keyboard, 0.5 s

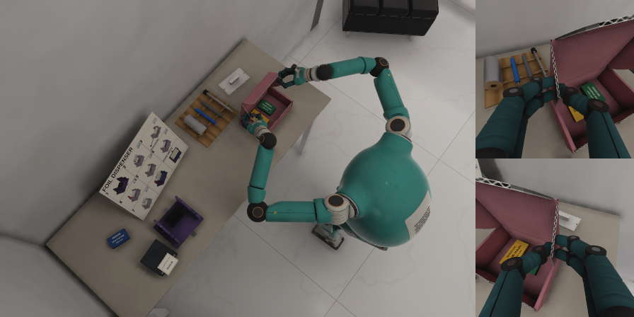R 167 1796 1025, -80 57 19, 23 0 97, 0, tips 0 -8 144, 12 7 146, -12 6 145. L 14 1797 833, -35 56 75, 90 0 43, 0, tips 0 9 145, 12 -7 145, -12 -5 145. Base. Camera 1981, -2 94 33, 100 2 0

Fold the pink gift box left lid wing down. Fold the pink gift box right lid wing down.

R> a5 f5 s21 e3 j1 index 0 -1 0 middle 0 3 1 L> d20 f5 w9 q3 index 0 -2 0 middle 0 -1 1
